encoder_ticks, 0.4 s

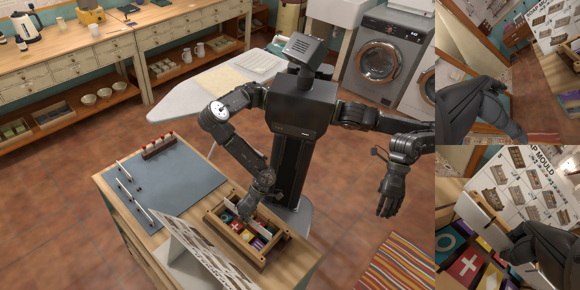R joints 108 16 -128 107 60 -73 120, 522 -74 920, 1 -7 -100, 93 -35 3, 0, tips 12 33 104, 20 46 105, 5 45 105, -9 35 48, -18 35 43. L joints 147 90 -124 130 81 -80 40, 418 343 1117, 0 0 -100, -100 0 0, 81, tips 13 10 103, 18 -89 104, 3 -90 105, -11 -90 102, -24 -88 86. Torso joints 725. Base. Camera 1139 77 1936, -66 -29 -70, -38 93 -2
3276,2231,592,3267,2731,1219,3414,0,12,33,104,20,46,105,5,45,105,-9,35,48,-18,35,43,3725,3074,643,3523,2974,1138,2506,81,13,10,103,18,-89,104,3,-90,105,-11,-90,102,-24,-88,86,725,0,0,2048

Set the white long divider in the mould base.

3232,2208,560,3240,2691,1241,3449,0,13,39,102,19,43,104,5,42,104,-9,35,48,-18,34,44,3724,3074,642,3523,2974,1138,2507,81,13,10,103,18,-89,104,3,-90,105,-11,-90,102,-24,-88,86,726,0,0,2048
